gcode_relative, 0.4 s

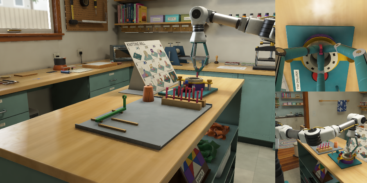R 517 -598 113, -3 -1 -100, -73 68 1, 3, tips 0 -9 199, 7 4 199, -7 3 199. Camera 278 780 311, 39 -89 -23, -92 -40 -1

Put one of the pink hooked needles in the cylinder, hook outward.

G91 G1 X-0.7 Y0.0 Z-6.6 A0.3 B0.3 C-0.7 S0.0
